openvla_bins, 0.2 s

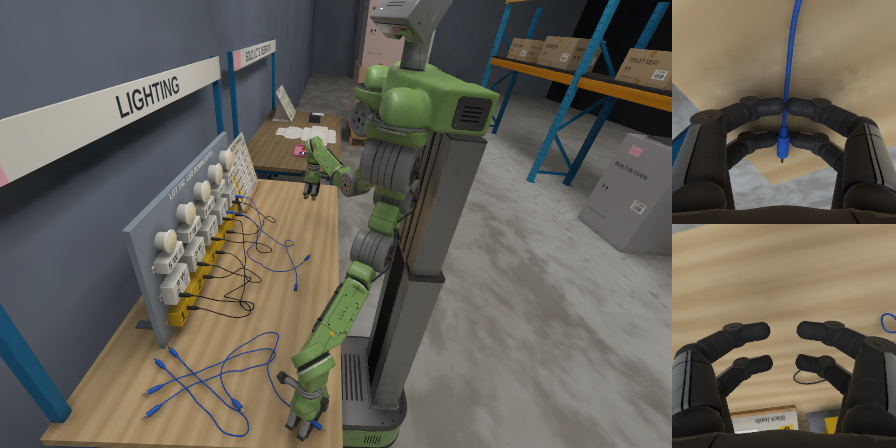R -118 -127 1515, -10 84 53, -17 51 -84, 22, tips 18 -19 131, 18 19 131, -18 19 131, -18 -20 131. L -74 501 804, -10 84 54, 49 -43 76, 0, tips 19 8 131, 18 -7 131, -18 -14 130, -18 14 130. Base. Camera 1636, 10 -84 -54

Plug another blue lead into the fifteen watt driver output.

128 128 128 128 128 128 45 128 128 128 128 128 128 128 128 128 128 128 128 128 128 128 128 128 128 1 128 126 125 128 132 124 128 135 124 128 121 124 128 128 128
